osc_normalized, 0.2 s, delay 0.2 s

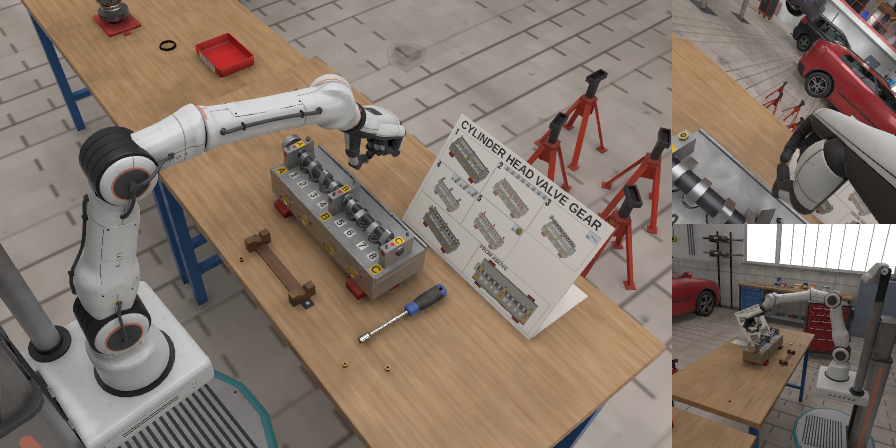R 708 -29 167, 1 -1 -100, 100 6 1, 0, tips 24 52 155, 26 77 158, 9 63 92, -14 60 82, -31 58 74. Base. Camera -43 -783 1178, 43 49 -76, 75 -66 0

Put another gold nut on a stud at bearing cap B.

[-0.063, -0.030, 0.036, 0.000, 0.005, 0.224, 1.00, 0.000, 0.000, 0.000, 0.000, 0.000, 0.000, 0.000, 0.000, 0.000, 0.000, 0.000, 0.000, 0.000, 0.000, 0.000, 0.000, 0.000, 0.000]
